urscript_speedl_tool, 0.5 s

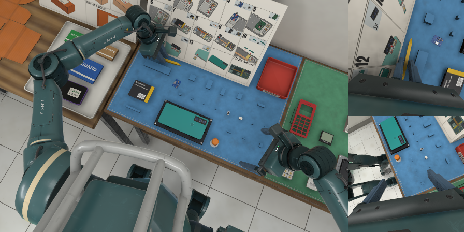R 228 828 152, -42 85 31, 59 -1 81, 110. L -48 931 504, 32 94 -12, -34 0 -94, 14. Base. Camera 949, -1 96 29, 100 1 0

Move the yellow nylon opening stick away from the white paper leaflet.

speedl(in_tool([0.000, 0.000, 0.000, 0.00, 0.00, 0.00]), a=5) # right
rq_move(0) # right
speedl(in_tool([-0.003, 0.004, 0.007, 0.00, 0.00, 0.00]), a=5) # left
rq_move(221) # left
set_base([0.000, 0.000, 0.000])
